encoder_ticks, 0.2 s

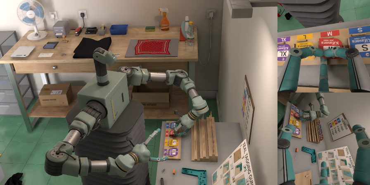R joints -25 100 11 124 -6 39 132, 403 -220 278, 31 93 -20, 89 -21 40, 142, tips 0 -82 147, 71 41 147, -71 41 147. L joints 73 39 -88 91 150 -110 34, 384 158 35, -58 -27 -77, -57 81 14, 1, tips 0 9 133, 9 -4 133, -6 -3 146. Torso joints 353. Base. Camera 875 -1336 1383, -36 75 -55, 92 38 -8
1768,3188,2169,3459,1985,2492,3549,142,0,-82,147,71,41,147,-71,41,147,2878,2494,1042,3089,3759,796,2435,1,0,9,133,9,-4,133,-6,-3,146,353,0,0,2048

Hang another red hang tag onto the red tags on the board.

1768,3188,2169,3459,1985,2492,3549,142,0,-82,147,71,41,147,-71,41,147,2878,2494,1042,3089,3759,796,2436,2,0,9,133,9,-5,132,-8,-4,146,353,0,0,2048
